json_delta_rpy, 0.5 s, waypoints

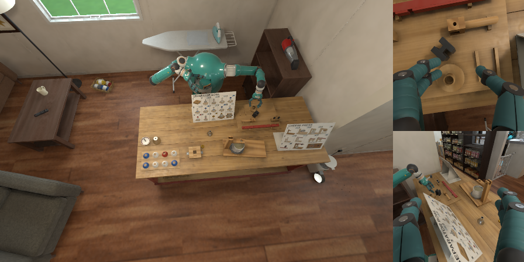R 358 25 1321, 20 93 -29, 98 -21 1, 126, tips 0 -75 146, 12 74 147, -12 74 147. L 207 551 988, 35 8 -93, 12 -99 -4, 59, tips 0 39 146, 12 -38 147, -12 -37 147. Base. Camera 1238 203 2351, -41 -9 -91, -24 97 1

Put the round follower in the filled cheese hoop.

{"right": {"position": {"x": -0.1, "y": 0.0, "z": 0.0}}, "left": {"position": {"x": -57.5, "y": 18.4, "z": -38.2}, "rotation": {"roll": -2.5, "pitch": -0.9, "yaw": -2.7}, "grip": 0.48, "thumb": {"thumb_x": 0.0, "thumb_y": 0.3, "thumb_z": -0.5}, "index": {"index_x": 0.0, "index_y": -0.6, "index_z": 0.0}, "middle": {"middle_x": 0.0, "middle_y": -0.5, "middle_z": 0.0}}}
